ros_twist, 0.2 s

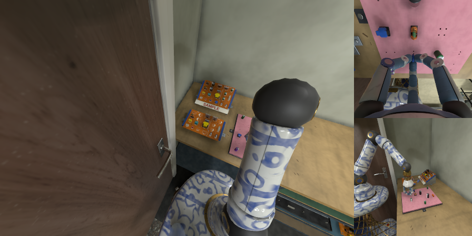R 437 -64 33, -1 0 -100, -49 -87 0, 4, tips 0 -10 146, 9 5 147, -8 5 146. Base. Camera 6 182 678, 53 25 -81, 43 -90 0

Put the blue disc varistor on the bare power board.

twist: {linear: {x: -0.013, y: 0.113, z: 0.125}, angular: {x: 0.00, y: -0.01, z: 0.60}}
gripper: {position: 0.000}
thumb: {thumb_x: 0.000, thumb_y: 0.000, thumb_z: 0.000}
index: {index_x: 0.000, index_y: 0.000, index_z: 0.000}
middle: {middle_x: 0.000, middle_y: 0.000, middle_z: 0.000}
cmd_vel: {linear: {x: 0.000, y: 0.000}, angular: {z: 0.00}}
